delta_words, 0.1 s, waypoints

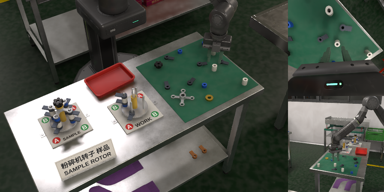R 269 1024 1158, -1 100 0, 97 1 -24, 35. Base. Camera 1802, -2 73 68, 100 3 0

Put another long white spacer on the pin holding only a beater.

R right 8 down 7 away 6 cw 1 B500500500
